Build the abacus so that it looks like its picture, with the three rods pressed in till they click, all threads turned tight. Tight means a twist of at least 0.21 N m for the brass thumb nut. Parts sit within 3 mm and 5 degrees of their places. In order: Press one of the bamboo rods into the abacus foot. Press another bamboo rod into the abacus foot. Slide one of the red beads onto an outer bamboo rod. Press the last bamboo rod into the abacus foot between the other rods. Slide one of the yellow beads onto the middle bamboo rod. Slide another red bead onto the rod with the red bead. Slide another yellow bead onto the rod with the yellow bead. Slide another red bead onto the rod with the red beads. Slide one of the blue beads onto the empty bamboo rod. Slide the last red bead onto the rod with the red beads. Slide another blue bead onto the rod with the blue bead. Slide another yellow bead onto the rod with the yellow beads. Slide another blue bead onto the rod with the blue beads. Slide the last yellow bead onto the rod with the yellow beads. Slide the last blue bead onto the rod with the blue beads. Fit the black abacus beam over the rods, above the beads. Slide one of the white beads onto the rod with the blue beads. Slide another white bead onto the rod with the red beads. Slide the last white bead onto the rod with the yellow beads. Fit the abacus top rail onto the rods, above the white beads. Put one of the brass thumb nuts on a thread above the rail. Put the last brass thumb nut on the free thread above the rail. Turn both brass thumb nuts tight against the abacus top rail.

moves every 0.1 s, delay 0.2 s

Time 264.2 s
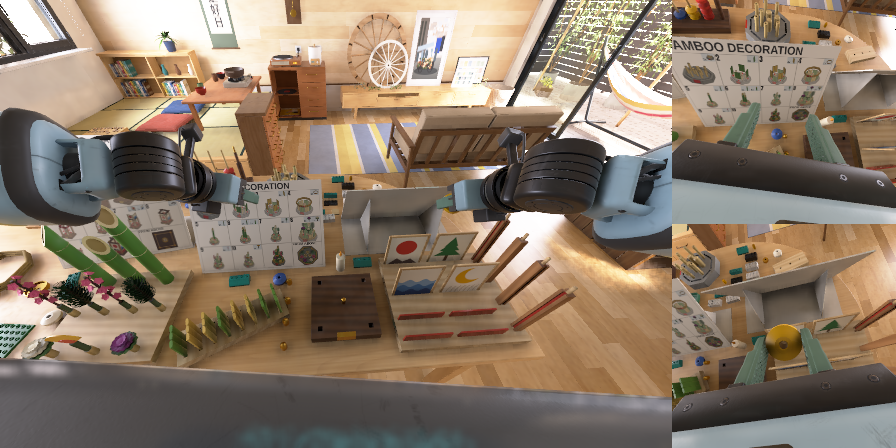C544 R565577347494574567600500509042e635537272 L450577352512574566598499483059e374526282 E503545

L501521501493470483500
L501520500493471483500
L501520500492471483500
L501520499492471483500e508507510
L501521500492470483500
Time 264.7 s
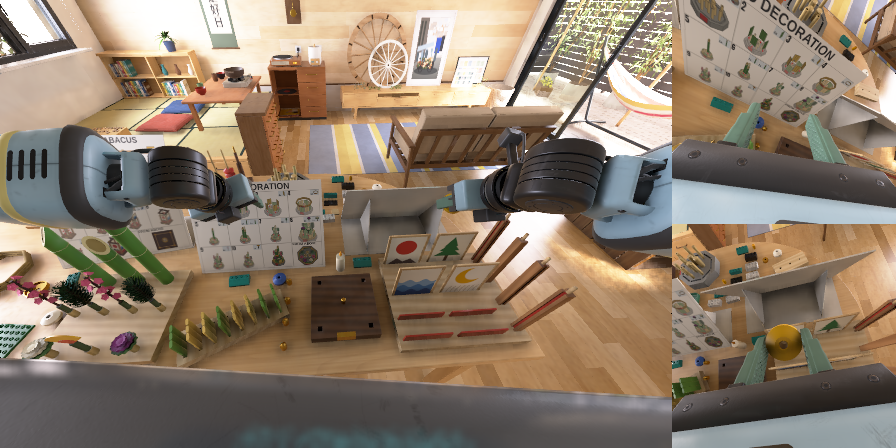C544 R565577347494574567600500509042e635537272 L450587352503580560591473532059e379531288 E503545

L502520500493471484500
L502520499493471483500
L502520499493471483500
L502520500492471483500
L503520500492471483500
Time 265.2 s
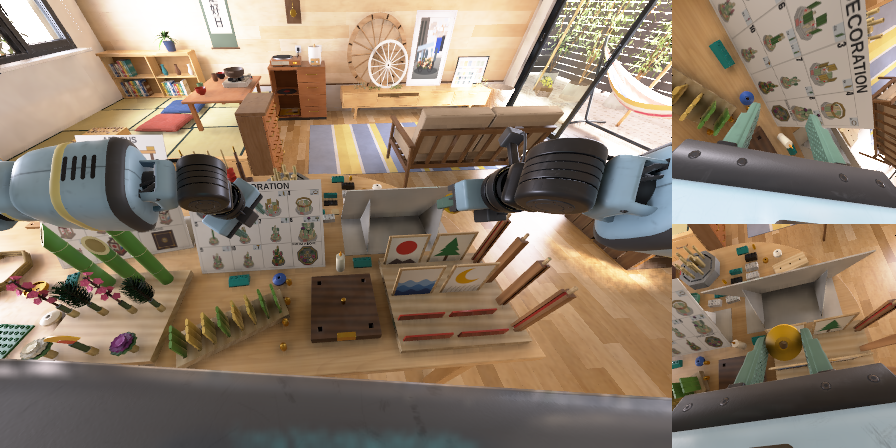C544 R565576347494574567600500509042e635537272 L451598352500588548548458577059e382536292 E503545

L503520500493470483500e502511502
L503520500493471484500
L503519500493471484500
L502520500494469488500
L501519500494467493500
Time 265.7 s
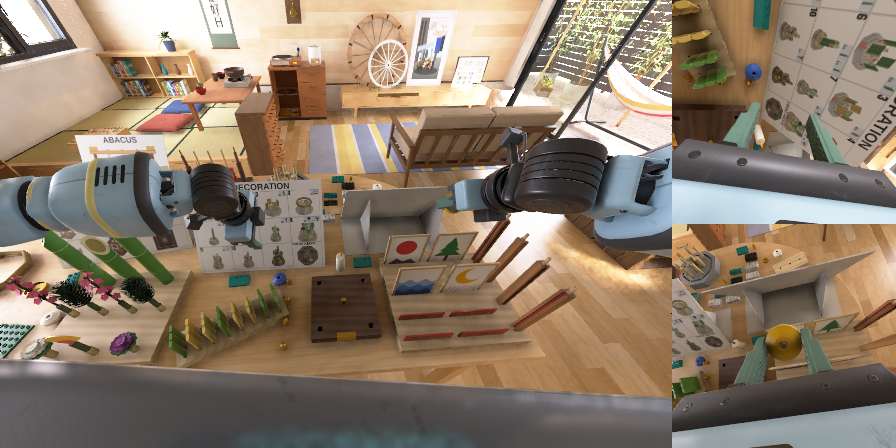C544 R565576347494574567600500509042e635537272 L453609352506593536487465593059e383543294 E503545

L501519500494467495500
L500519500494467496500e513509509
L500520500494466496500e513509509
L501519500495466495500e513511508
L501521499494466495500e512513506
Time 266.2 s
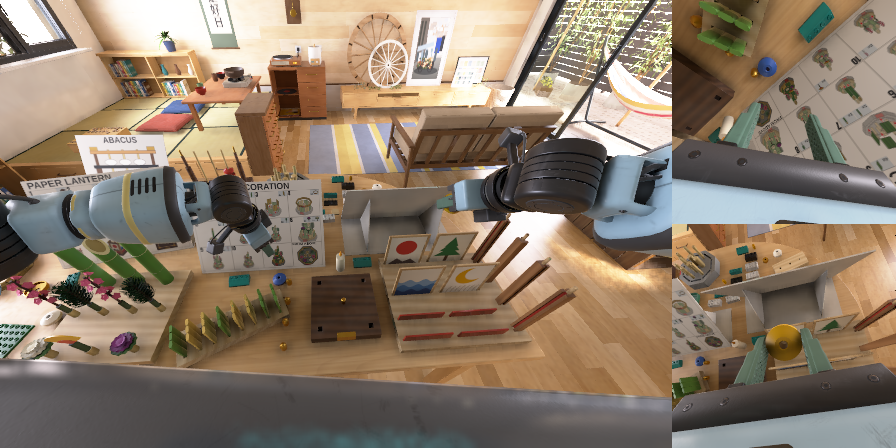C544 R565576347494574567600500509042e635537272 L453618352502596528436479574059e388550298 E503545

L502519499494466495500e512512506
L502519499494466496500
L502520499494467496500
L502518500495467496500
L502519499495467495500
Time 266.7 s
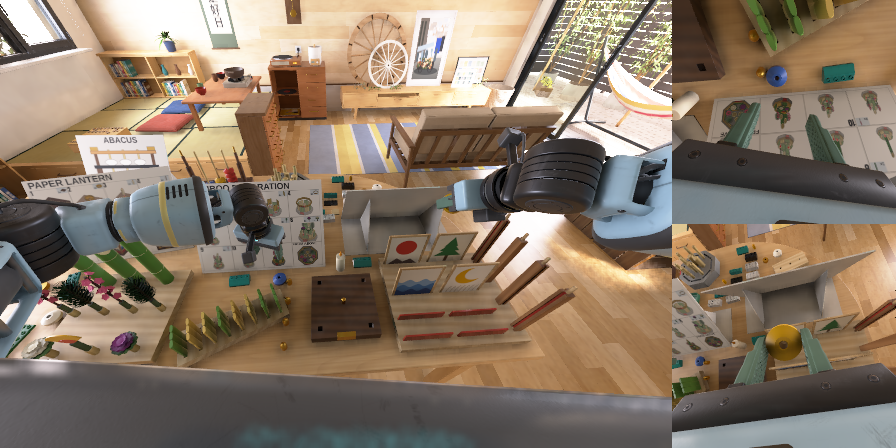C544 R565577347494574566600500509042e635537272 L454630352495599514402493516059e395557301 E503545

L502520499494466495500
L503520500494466495500e508512501
L503519500494467496500
L503517500495469496500
L502511500497480497500
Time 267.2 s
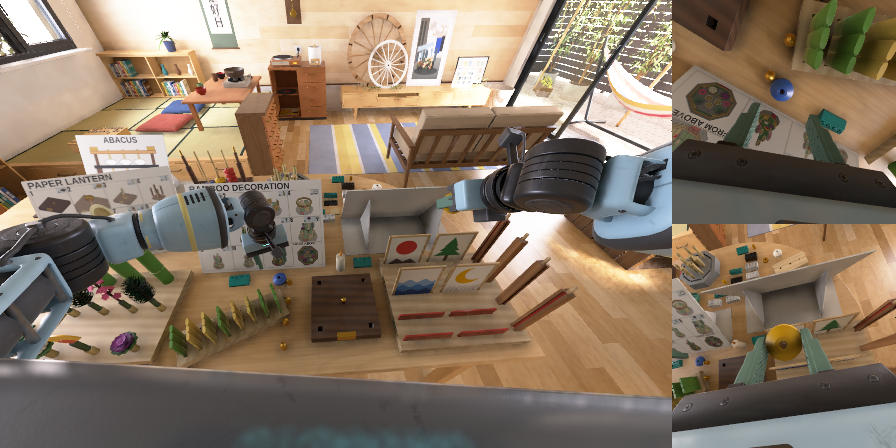C544 R565577347494574567600500509042e635537272 L456639351499600502408499461059e399565302 E503545

hold
L500500500
hold
L500504500500500500493
L499521501
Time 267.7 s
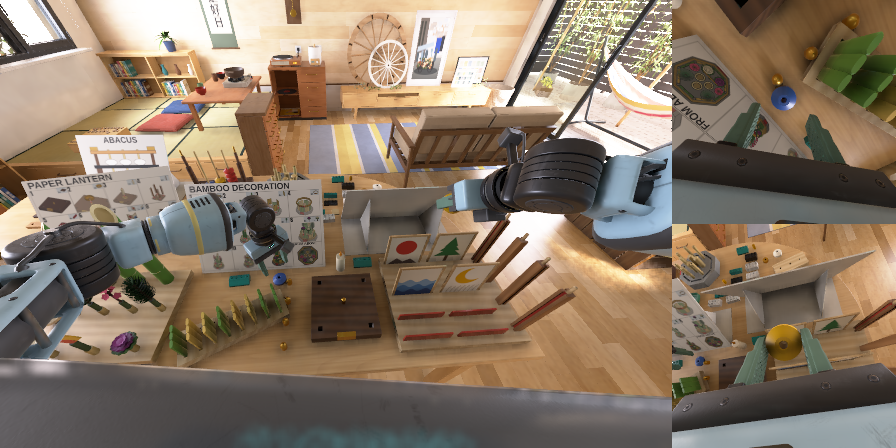C544 R565577347494574567600500509042e635537272 L457645352504600496428500431059e401569302 E503545

L499539501500501501500
L500544499
L502536498e511515499
L501521498501500500500e506507500
hold
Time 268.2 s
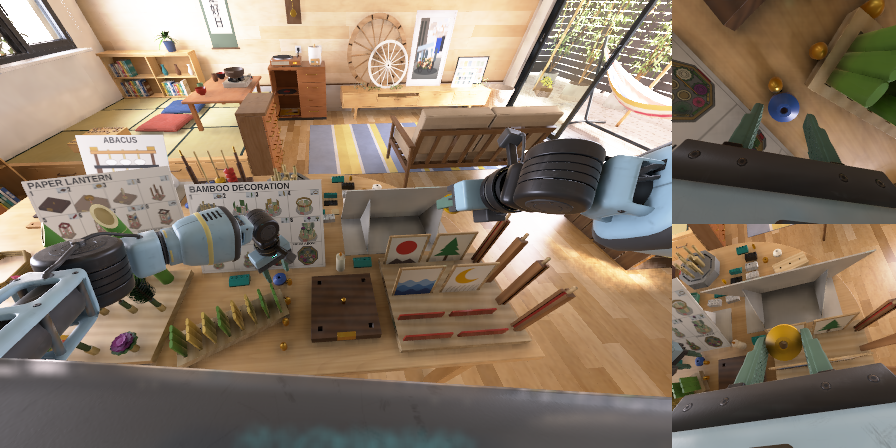C544 R565577347494574567600500509042e635537272 L457659352503600495427499431052e405575301 E503545

hold
L500500500500500500460
L500500500500500500460
L500500500500500500460
L500500500500500500490
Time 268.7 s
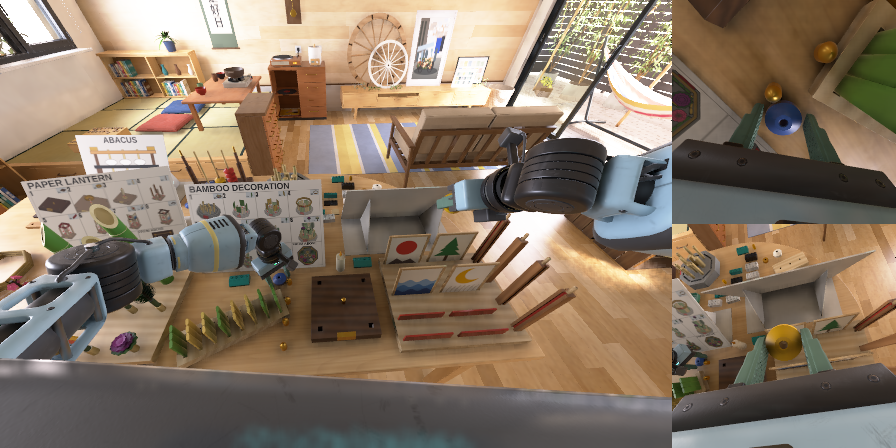C544 R565576347494574567600500509042e635537272 L457664351503600496427500431045e407577301 E503545

L500500500500500500490
L501500500500500500490
hold
L500500500
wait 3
L500478500
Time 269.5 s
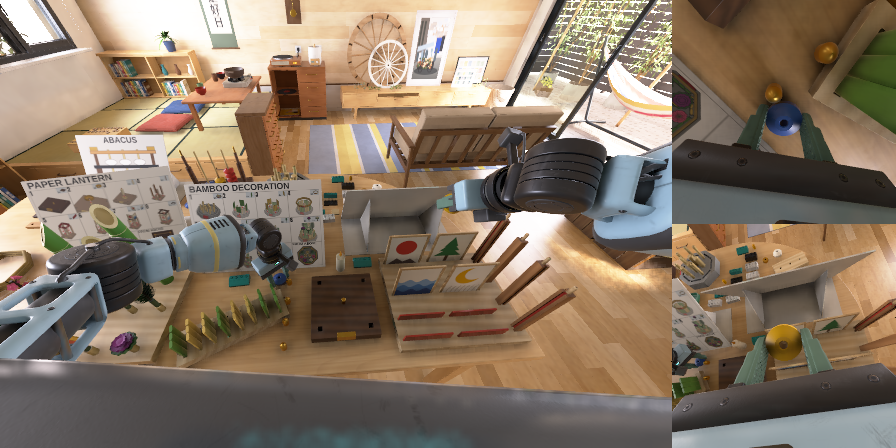C544 R565576347494574567600500509042e635537272 L457664351503600496427500431041e407577301 E503545

L500458501500502500500
L499457502502513501500
L498470500504524503500
L497476500505531504500e492481502
L498478501505533505500
